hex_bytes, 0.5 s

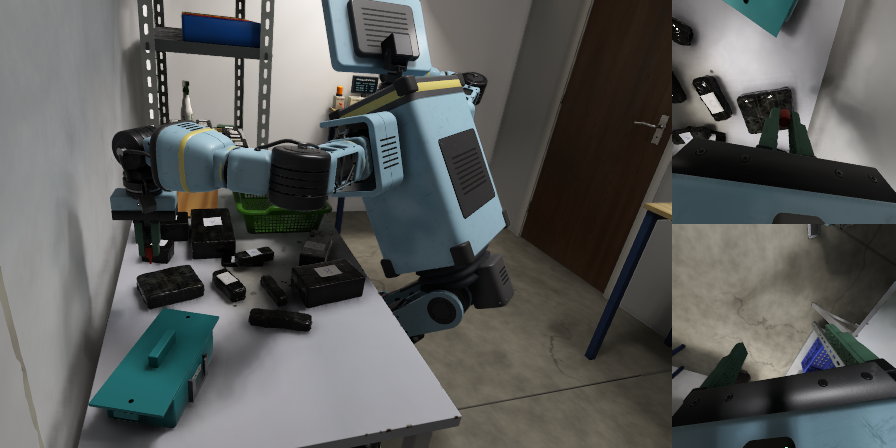R 211 367 1722, 0 100 0, -59 0 -81, 110. L -327 450 782, 1 100 0, -98 1 -21, 14. Base. Camera 1343, 4 41 91, 99 -11 0

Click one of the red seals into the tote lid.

800800800800800800000DB779F8097FF81197BFFF800800800
